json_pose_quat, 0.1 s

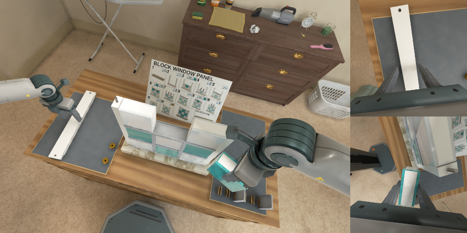R 420 -254 356, 1 -1 -100, 91 -42 1, 50. L 532 494 63, 0 1 -100, 8 -100 -1, 69. Base. Camera 257 -59 878, 49 5 -87, 27 -96 10
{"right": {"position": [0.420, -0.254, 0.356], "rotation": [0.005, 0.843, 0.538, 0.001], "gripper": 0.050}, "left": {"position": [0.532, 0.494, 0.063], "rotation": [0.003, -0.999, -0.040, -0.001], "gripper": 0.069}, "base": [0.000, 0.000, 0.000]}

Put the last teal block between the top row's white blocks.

{"right": {"position": [0.418, -0.185, 0.378], "rotation": [-0.001, 0.795, 0.607, -0.001], "gripper": 0.039}, "left": {"position": [0.532, 0.495, 0.063]}}
